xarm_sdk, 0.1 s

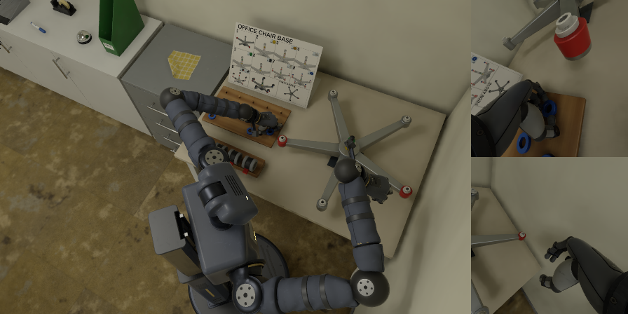R 531 -38 1099, 0 0 -100, 94 -34 0, 35, tips 15 22 124, 24 72 126, 7 72 126, -10 40 66, -21 39 60. L 357 482 767, 0 0 -100, -100 4 0, 18, tips 17 -23 106, 17 -69 107, 6 -43 71, -10 -40 63, -21 -39 57. Base. Camera 91 -404 2300, 4 47 -88, 95 -29 -11
right.set_servo_cartesian([530.6, -38.5, 1098.6, 180.0, 0.0, 69.9])
right.set_gripper_position(310)
right.move_thumb(15.1, 22.0, 124.3)
right.move_index(24.1, 71.9, 125.6)
right.move_middle(6.6, 72.1, 125.6)
right.move_ring(-10.1, 40.2, 65.7)
right.move_little(-21.3, 38.9, 59.7)
left.set_servo_cartesian([357.2, 481.6, 767.5, 179.8, -0.1, -92.2])
left.set_gripper_position(160)
left.move_thumb(17.0, -23.2, 105.9)
left.move_index(17.3, -69.3, 106.7)
left.move_middle(6.1, -43.3, 71.1)
left.move_ring(-9.8, -40.2, 63.0)
left.move_little(-21.0, -39.2, 56.8)
base.move(0.0, 0.0, 0.0)

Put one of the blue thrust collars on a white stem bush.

right.set_servo_cartesian([530.5, -38.9, 1098.9, 180.0, -0.1, 69.9])
right.move_thumb(15.2, 21.2, 124.3)
right.move_middle(6.6, 72.0, 125.6)
right.move_ring(-10.1, 40.2, 65.3)
right.move_little(-21.0, 38.9, 59.8)
left.set_servo_cartesian([360.4, 481.3, 785.3, 179.8, 0.0, -92.2])
left.set_gripper_position(29)
left.move_thumb(16.9, -33.0, 102.9)
left.move_index(18.2, -59.2, 103.7)
left.move_middle(6.1, -43.3, 68.8)
left.move_ring(-9.8, -40.2, 60.7)
left.move_little(-20.5, -40.2, 55.3)
base.move(0.1, 0.0, 0.0)
